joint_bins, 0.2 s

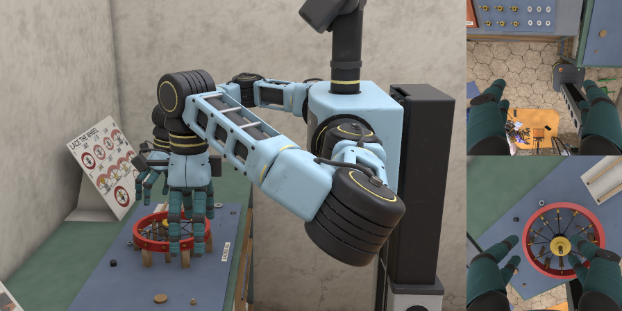R joints 92 46 -97 102 -98 76 4, 521 -170 183, 20 4 -98, -58 -80 -16, 77, tips 19 -46 131, 19 47 131, -19 47 131, -19 -47 131. L joints 98 88 -71 127 -72 111 -47, 331 340 334, 0 0 -100, 0 -100 0, 112, tips 19 66 131, 19 -66 131, -19 -66 131, -19 66 131. Torso joints 754. Base. Camera 202 1058 683, 8 -95 -30, -100 -8 -2

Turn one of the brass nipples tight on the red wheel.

123 124 135 116 134 127 188 131 128 134 128 128 123 128 128 123 128 128 133 128 128 128 128 128 128 128 128 255 128 128 128 128 128 128 128 128 128 128 128 128 128 128 128 128
